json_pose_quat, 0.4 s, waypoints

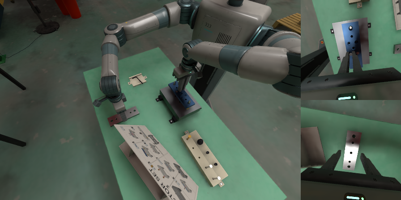R 700 -171 49, 0 0 -100, -35 -94 0, 78. L 385 4 131, 0 0 -100, 93 -36 0, 12. Base. Camera 843 190 741, -39 -37 -84, -67 74 -1
{"right": {"position": [0.700, -0.171, 0.049], "rotation": [0.001, -0.984, 0.177, -0.002], "gripper": 0.078}, "left": {"position": [0.385, 0.004, 0.131], "rotation": [0.000, -0.825, -0.566, 0.001], "gripper": 0.012}, "base": [0.000, 0.000, 0.000]}

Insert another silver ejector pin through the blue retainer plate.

{"left": {"position": [0.386, 0.005, 0.140], "gripper": 0.026}}
